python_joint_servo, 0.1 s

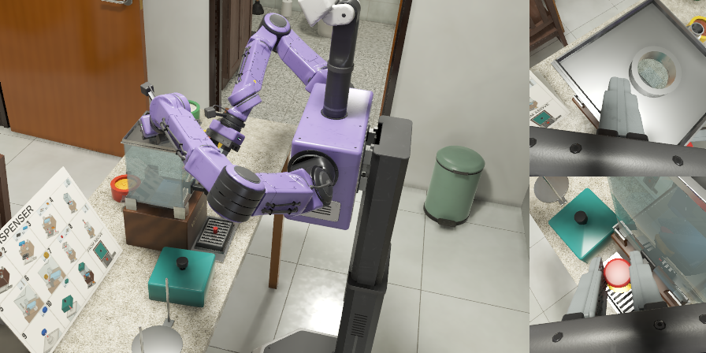R joints 119 32 76 133 65 52 37, 369 69 262, 32 57 -76, 87 -49 1, 28. L joints 147 58 53 120 103 51 -9, 503 122 369, 46 -54 -71, -75 -66 0, 0. Torso joints 817. Base. Camera -57 1389 1206, 16 -80 -57, -97 -23 5
right.servo_j([2.083, 0.565, 1.329, 2.317, 1.130, 0.915, 0.640])
right.gripper.move(0.028)
left.servo_j([2.562, 1.020, 0.921, 2.094, 1.806, 0.897, -0.163])
left.gripper.move(0.000)
torso.move(0.817)
base.move(0.000, 0.000, 0.000)

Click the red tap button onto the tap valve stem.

right.servo_j([2.083, 0.561, 1.333, 2.314, 1.142, 0.919, 0.636])
right.gripper.move(0.000)
left.servo_j([2.569, 1.019, 0.925, 2.092, 1.810, 0.908, -0.166])
